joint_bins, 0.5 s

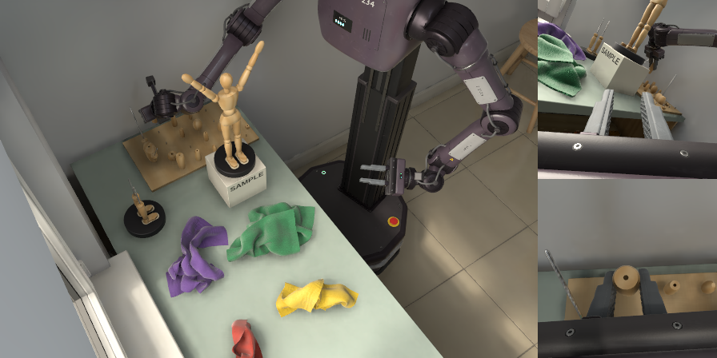R joints 20 29 -28 61 47 -86 -109, 479 -512 867, -13 -65 -74, -98 22 -2, 24. L joints -21 39 -65 66 56 66 -109, 192 149 841, 64 -76 12, -72 -54 43, 30. Torso joints 863. Base. Camera 1099 620 2207, -41 -40 -82, -68 73 -2

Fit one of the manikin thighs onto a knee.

124 145 107 181 134 138 97 33 128 127 128 127 128 129 128 69 129 128 128 128
